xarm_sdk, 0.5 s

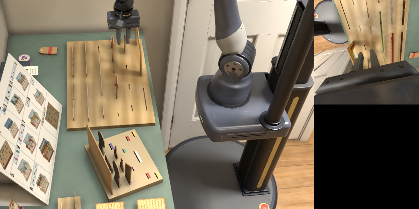R 439 -192 195, 1 1 -100, 100 6 1, 22. Base. Camera 561 1105 1283, -14 -66 -74, -99 14 6
arm.set_servo_cartesian([438.8, -192.0, 195.4, 179.7, -0.6, 93.5])
arm.set_gripper_position(168)
base.move(0.0, 0.0, 0.0)

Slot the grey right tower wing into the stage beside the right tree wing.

arm.set_servo_cartesian([421.7, -305.1, 181.7, 179.7, -0.4, 89.8])
base.move(-0.2, 0.2, 0.0)
